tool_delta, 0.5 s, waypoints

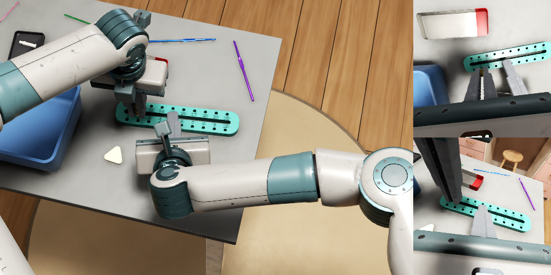R -68 1102 511, -5 62 79, 100 0 7, 0. L -135 1074 519, 0 100 0, 99 0 -15, 7. Camera 1135, 0 92 39, 100 0 0

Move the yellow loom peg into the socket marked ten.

R489502510500496500501 L526588477500500500493
